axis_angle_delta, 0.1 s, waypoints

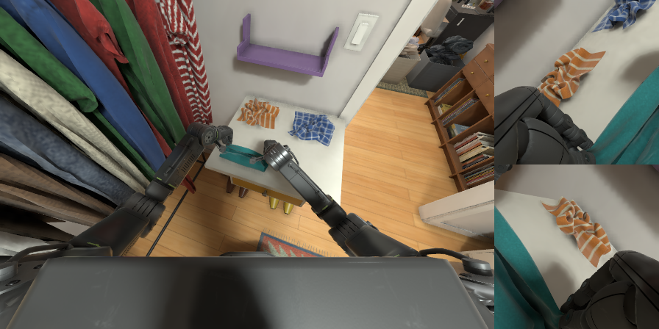R 543 -66 881, 16 0 -99, 99 -2 16, 0, tips 13 33 106, 18 43 106, 4 41 106, -11 38 102, -23 40 92. L 608 98 884, 14 -9 -99, -83 54 -17, 0, tips 13 -31 105, 18 -42 106, 3 -39 106, -10 -39 102, -24 -40 92. Base. Head 0 57. Camera 123 27 1457, 54 -1 -84, 0 -100 2

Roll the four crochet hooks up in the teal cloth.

right position: -1.6 0.6 -0.2; rotation: -0.08 -1.00 0.00 1.0; thumb: 0.1 1.7 -0.6; index: -0.1 -1.2 -0.4; middle: 0.0 -0.5 -0.2; ring: 0.0 0.0 0.0; little: -0.1 0.0 0.0
left position: -1.7 0.6 -0.2; rotation: -0.63 -0.78 0.03 1.5; gripper: 0.0; thumb: 0.1 -1.5 -0.5; index: -0.2 1.0 -0.4; middle: 0.0 0.5 -0.2; ring: 0.0 0.0 0.0; little: 0.1 -0.1 0.0
base: 0.0 0.0 0.0
head: 0.2 -0.6
